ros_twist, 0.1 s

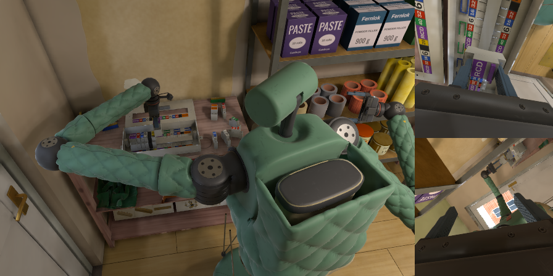R 281 -516 272, 50 86 5, -31 23 -92, 110. L 666 287 152, 1 0 -100, -97 24 0, 44. Base. Camera -461 454 1139, 66 -26 -71, -38 -92 -2

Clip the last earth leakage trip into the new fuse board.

right_twist: {linear: {x: 0.000, y: 0.000, z: 0.000}, angular: {x: 0.00, y: 0.00, z: 0.00}}
right_gripper: {position: 0.110}
left_twist: {linear: {x: 0.001, y: -0.005, z: -0.118}, angular: {x: -0.04, y: -0.01, z: 0.00}}
left_gripper: {position: 0.032}
cmd_vel: {linear: {x: 0.000, y: 0.000}, angular: {z: 0.00}}
